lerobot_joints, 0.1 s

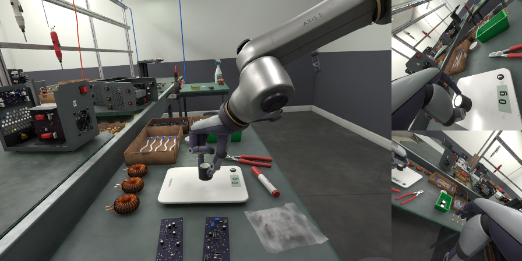R joints -33 28 109 -59 28 59, 532 0 265, 0 0 -100, 95 31 0, 106, tips 16 -12 136, 28 115 137, 6 116 138, -18 116 134. L joints 28 48 59 26 30 -79, 647 532 85, 21 14 -97, -92 36 -15, 8, tips 17 -29 137, 25 -75 138, 5 -31 79, -11 -28 71. Camera 394 938 339, 53 -79 -32, -84 -54 -6
{"right_j1.pos": -33.5, "right_j2.pos": 28.3, "right_j3.pos": 109.2, "right_j4.pos": -59.0, "right_j5.pos": 27.5, "right_j6.pos": 59.1, "right_grip.pos": 100, "right_thumb_x.pos": 16.4, "right_thumb_y.pos": -12.1, "right_thumb_z.pos": 135.7, "right_index_x.pos": 28.4, "right_index_y.pos": 114.7, "right_index_z.pos": 137.3, "right_middle_x.pos": 5.5, "right_middle_y.pos": 115.7, "right_middle_z.pos": 137.9, "right_ring_x.pos": -17.6, "right_ring_y.pos": 115.8, "right_ring_z.pos": 133.9, "left_j1.pos": 27.9, "left_j2.pos": 47.7, "left_j3.pos": 59.4, "left_j4.pos": 26.3, "left_j5.pos": 29.8, "left_j6.pos": -78.9, "left_grip.pos": 7, "left_thumb_x.pos": 16.6, "left_thumb_y.pos": -29.4, "left_thumb_z.pos": 136.7, "left_index_x.pos": 24.6, "left_index_y.pos": -75.5, "left_index_z.pos": 137.8, "left_middle_x.pos": 5.5, "left_middle_y.pos": -31.4, "left_middle_z.pos": 79.0, "left_ring_x.pos": -11.0, "left_ring_y.pos": -27.6, "left_ring_z.pos": 70.9}

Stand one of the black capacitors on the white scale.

{"right_j1.pos": -33.5, "right_j2.pos": 28.3, "right_j3.pos": 109.2, "right_j4.pos": -59.0, "right_j5.pos": 27.6, "right_j6.pos": 59.1, "right_grip.pos": 100, "right_thumb_x.pos": 16.4, "right_thumb_y.pos": -12.1, "right_thumb_z.pos": 135.7, "right_index_x.pos": 28.4, "right_index_y.pos": 114.7, "right_index_z.pos": 137.3, "right_middle_x.pos": 5.5, "right_middle_y.pos": 115.7, "right_middle_z.pos": 137.9, "right_ring_x.pos": -17.6, "right_ring_y.pos": 115.8, "right_ring_z.pos": 133.9, "left_j1.pos": 28.8, "left_j2.pos": 49.3, "left_j3.pos": 59.0, "left_j4.pos": 28.3, "left_j5.pos": 29.1, "left_j6.pos": -81.7, "left_grip.pos": 0, "left_thumb_x.pos": 18.1, "left_thumb_y.pos": -39.0, "left_thumb_z.pos": 134.6, "left_index_x.pos": 23.7, "left_index_y.pos": -66.5, "left_index_z.pos": 135.6, "left_middle_x.pos": 5.5, "left_middle_y.pos": -31.4, "left_middle_z.pos": 78.8, "left_ring_x.pos": -10.9, "left_ring_y.pos": -27.2, "left_ring_z.pos": 71.5}
